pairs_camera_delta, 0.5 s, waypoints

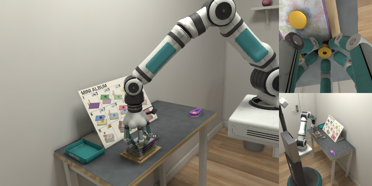R -7 211 915, 7 96 29, -30 29 -91, 28, tips 0 -22 147, 21 -6 147, 13 18 147, -13 18 146, -21 -6 146. Base. Camera 1339, -7 -95 -29

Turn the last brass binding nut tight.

position x=+0 y=+0 z=+0 rotation rx=-4.1 ry=-56.7 rz=-17.2 grip=+1 thumb thumb_x=+0 thumb_y=+0 thumb_z=+0 index index_x=-1 index_y=+0 index_z=+0 middle middle_x=+0 middle_y=+0 middle_z=+0 ring ring_x=+0 ring_y=+0 ring_z=+0 little little_x=+1 little_y=+0 little_z=+0 | base forward=+0 left=+0 turn_left=+0.0
